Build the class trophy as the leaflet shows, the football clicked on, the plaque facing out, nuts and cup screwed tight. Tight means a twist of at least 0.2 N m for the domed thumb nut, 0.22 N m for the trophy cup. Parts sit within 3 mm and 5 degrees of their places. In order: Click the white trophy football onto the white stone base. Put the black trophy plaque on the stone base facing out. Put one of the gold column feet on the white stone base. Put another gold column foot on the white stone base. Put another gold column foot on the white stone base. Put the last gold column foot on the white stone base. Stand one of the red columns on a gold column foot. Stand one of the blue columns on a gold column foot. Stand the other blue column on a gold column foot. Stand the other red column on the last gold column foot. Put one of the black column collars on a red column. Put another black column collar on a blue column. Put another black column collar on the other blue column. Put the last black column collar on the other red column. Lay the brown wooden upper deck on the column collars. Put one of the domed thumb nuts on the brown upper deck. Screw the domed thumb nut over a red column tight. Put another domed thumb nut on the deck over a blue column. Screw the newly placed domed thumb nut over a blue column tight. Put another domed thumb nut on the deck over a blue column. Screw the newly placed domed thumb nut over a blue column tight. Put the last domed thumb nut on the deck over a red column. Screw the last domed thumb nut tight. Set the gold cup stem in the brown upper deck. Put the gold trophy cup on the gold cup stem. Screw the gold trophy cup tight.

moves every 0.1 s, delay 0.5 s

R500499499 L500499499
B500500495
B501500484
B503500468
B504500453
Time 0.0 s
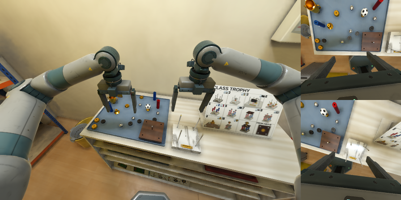C541 R546592337500600500600500495128e624547315 L463597340500600500600500495128e385559327 E503541

B504500442
B505500434
B506500430
B505500431
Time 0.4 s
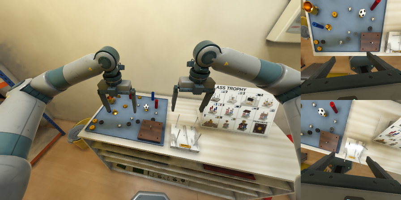C541 R546592337500600500600500495128e624547316 L463597340500600500600500495128e384559326 E503541

B504500436
B504500445
B504500457
B502500472
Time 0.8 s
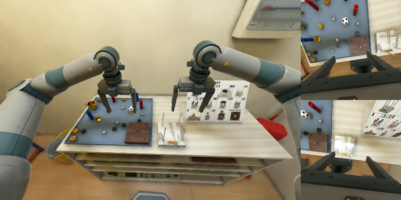C541 R546592337500600500600500495128e622547318 L463597340500600500600500495128e382559323 E503541

hold
hold
hold
hold
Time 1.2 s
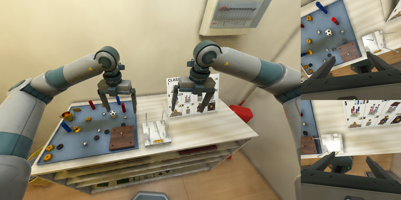C541 R546592337500600500600500495128e622547317 L463597340500600500600500495128e383559325 E503541

hold
hold
hold
hold
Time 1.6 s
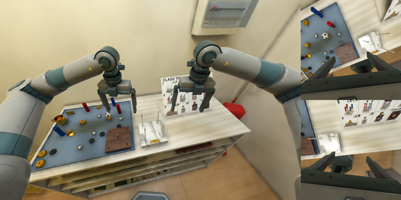C541 R546592337500600500600500495128e624547315 L463597340500600500600500495128e385559327 E503541

E509503
E532510
E562520
E584526
E586527
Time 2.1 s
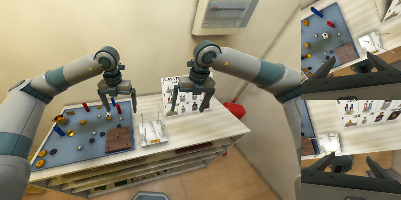C541 R546592337500600500600500495128e624547315 L463597340500600500600500495128e385559327 E503541

E565521
hold
hold
hold
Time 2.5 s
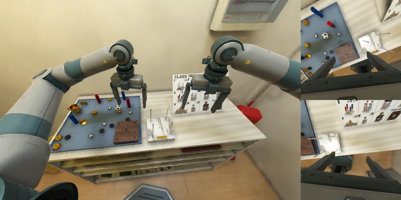C544 R562591329500600500598500479128e636546295 L481596345500600500598500479128e401558344 E512544

hold
hold
hold
R500499499 L499500500
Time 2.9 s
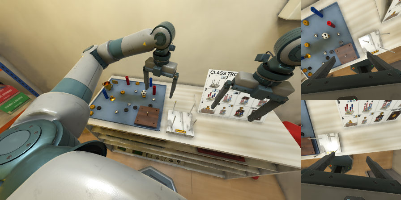C549 R586589310500600500589500454128e649544258 L512594347500600500589500454128e435556367 E527549

R505497497e502496495 L497502504e494495499
R511493495e506490488 L493506510e486490499
R524487490e511480474 L487513522e472482497
R536480486e515472461 L481521533e462481494
R547475482e516467451 L475528544e459490492
R554471479e515470447 L471532551500500499460e460503490
R558470478e514479447 L469535554500500500460
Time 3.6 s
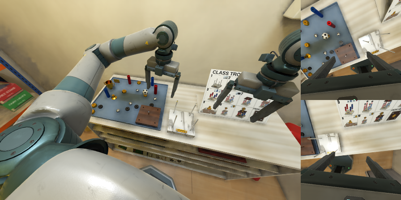C549 R587589309500600500588500453128e649544256 L513594348500600500588500453128e436556368 E528549

R560469478e511481449 L469536556501500500460
R559470478e508483453 L469535555501500500471
R556471478e506486458 L470534553
R550473480e503486464 L472531547
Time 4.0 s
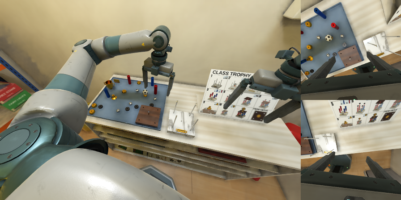C549 R597584306500600500588500453128e653536245 L508600357500600500588500453128e426550366 E528549

R544476482e501487472 L476529541
R537480486e500490479 L483528530
R530484488e500492483 L489526520
R521489491e499491489 L494521511
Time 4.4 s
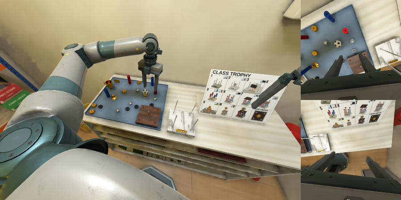C549 R616574299500600500588500453128e657529228 L499612375500600499588500453060e415554363 E528549

R514492494e498490493 L496515505
hold
R503497498
hold
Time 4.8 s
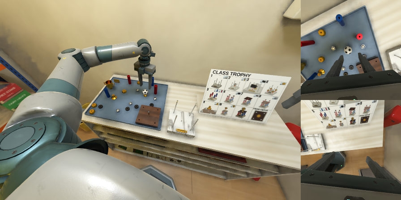C549 R631567294499600500588501453128e658525217 L491622389500600499588500453060e410558362 E528549

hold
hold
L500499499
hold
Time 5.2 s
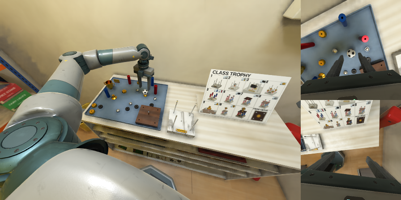C549 R637564292500600500588500453128e658522213 L489628392500600500588500453060e410561361 E528549

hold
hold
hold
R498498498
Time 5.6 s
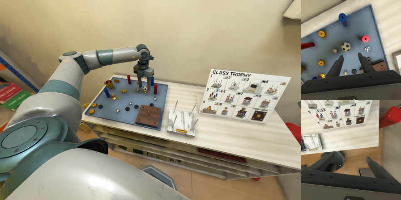C549 R638564292500600500588500453128e658522213 L489628392500600500588500453060e410561361 E528549

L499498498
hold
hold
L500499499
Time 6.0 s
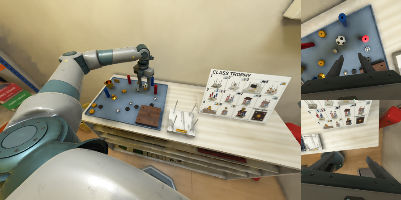C549 R638564292500600500588500453128e658522213 L489628392500600500588500453060e410561361 E528549

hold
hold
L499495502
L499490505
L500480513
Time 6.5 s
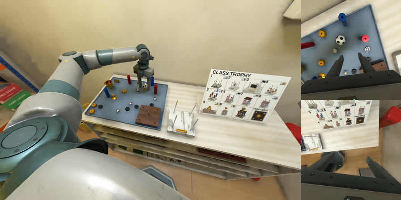C549 R637563291500600500588500453128e658522213 L489628391500600500588500453060e409561361 E528549

L500474521
L500477531
L500486539
L500500539
L500511534
L500518523
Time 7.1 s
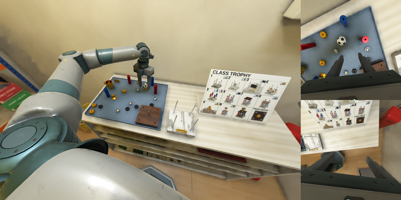C549 R637563291500600500588500453128e658522213 L489625393500600500588500453060e410560361 E528549

L499520514
L499516507
L499511503
L500506501
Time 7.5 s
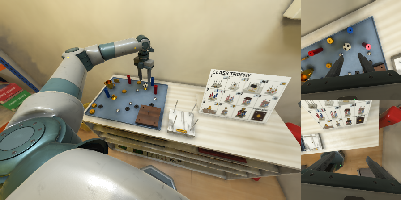C549 R637563291500600500588500453128e658522213 L489620404500600499588500453060e415558363 E528549

hold
hold
hold
hold
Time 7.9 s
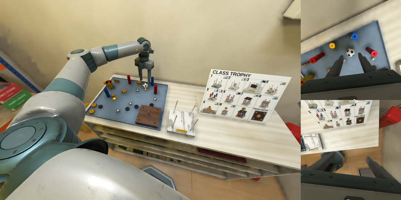C549 R637563291500600500588500453128e658522213 L489626411500600499588500453060e418560364 E528549

L499505499
L499511499
L499521499
L499527499501500499500
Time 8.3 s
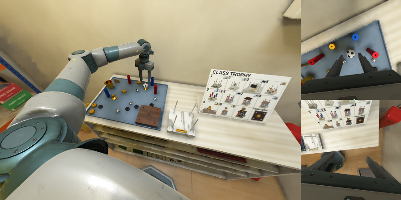C549 R637563291500600500588500453128e658522213 L489628411500600500588500453060e418561364 E528549

L499527500
L499522499
L500513499
L500506499
hold
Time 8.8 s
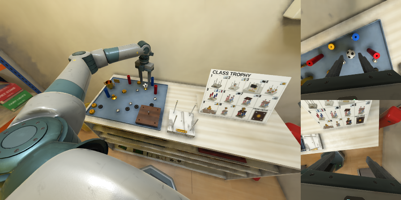C549 R637563291500600500588500453128e658522213 L489631411500600500588500453060e418562364 E528549

hold
L499499499500500500460
L499499499500500500460
L499499499500500500460
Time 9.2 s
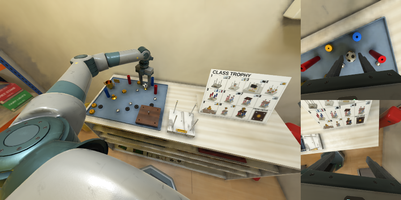C549 R637563291500600500588500453128e658522213 L489639411500600500588500453060e418566363 E528549

L500499499500500500490
L500499499500500500490
L500499499500500500490
hold
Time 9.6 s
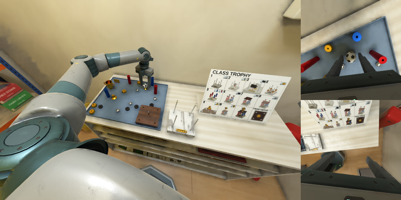C549 R637563291500600500588500453128e658522213 L489640411501600500588500453055e418566363 E528549

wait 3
L499492499
L500484499
L502468496
L505455492
L509444486
L514441479
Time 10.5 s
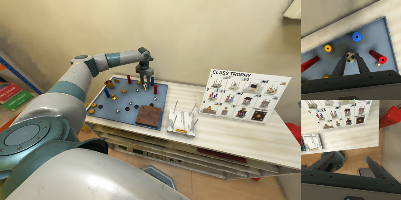C549 R637563291500600500588500453128e658522213 L489640411500600500588500453040e418566363 E528549

L523448468
L532459458
L538469449e520487506
L541474445e526489507
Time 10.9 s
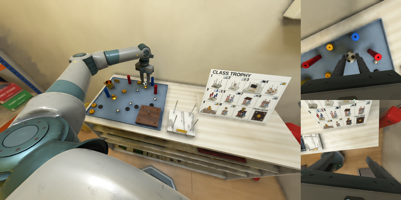C549 R637563291500600500588500453128e658522213 L490632410501600501588500453040e418563363 E528549

L542477443e528488507
L542477443
L543478443
L543477443
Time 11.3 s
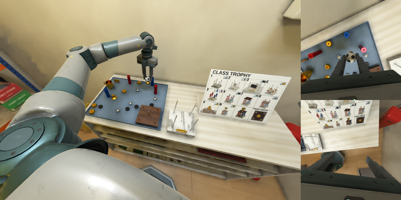C549 R637563291500600500588500453128e658522213 L497615402501600501588500453040e420556365 E528549

L543478442
L543478443
L543480442e547476502
L543483442e549474500
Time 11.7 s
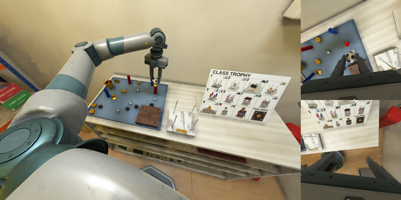C549 R637563291500600500588500453128e658522213 L512606382500600501588500453040e430551367 E528549

L543488442500501500500e554476497
L543494441
L542501443
L539510448
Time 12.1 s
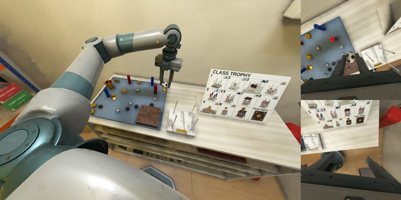C549 R637563291500600500588500453128e658522213 L524600366500600501588500453040e441548369 E528549

L530527459
L519543472
L509551486
L503551494
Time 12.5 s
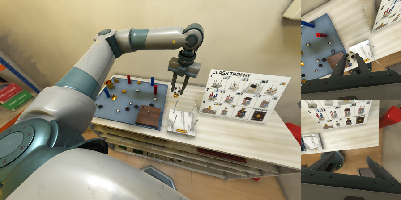C549 R637564291500600500588500453128e658522213 L539596348500600501588501453040e457541368 E528549

L500544498
L499536499
L499526499
L499517499
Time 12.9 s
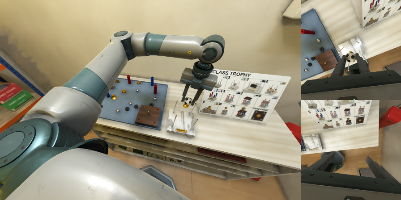C549 R637563291500600500588500453128e657522213 L549603334500600501588501453040e472544367 E528549

L499509500
hold
hold
hold
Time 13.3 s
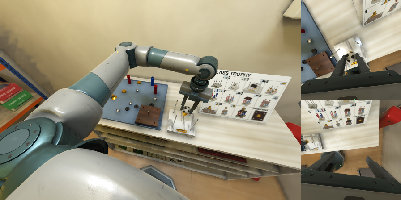C549 R637563291500600500588500453128e657522213 L551618332500600501588500453040e473554366 E528549

hold
hold
hold
L498499500
